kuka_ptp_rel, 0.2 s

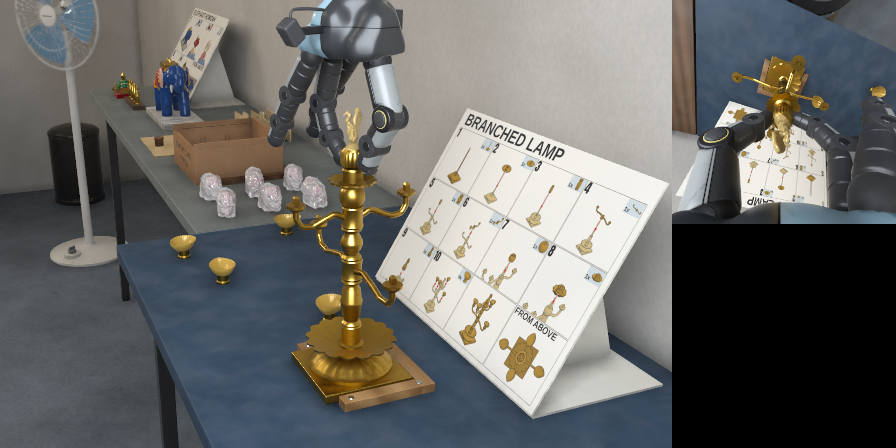R joints 34 31 41 111 -27 48 -84, 662 -13 289, 0 0 -100, -28 96 0, 22, tips 0 -25 176, 30 107 171, 0 20 177, -30 109 169. Torso joints 574. Base. Camera 293 -820 522, 37 86 -34, 92 -39 1

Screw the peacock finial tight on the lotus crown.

PTP_REL {A1 -3.70, A2 -1.42, A3 -5.09, A4 0.01, A5 3.82, A6 -1.27, A7 17.25}
GRIP(7.5)
SET_index({index_x 0.0, index_y -1.6, index_z 1.0})
SET_ring({ring_x 0.0, ring_y -5.1, ring_z 3.4})
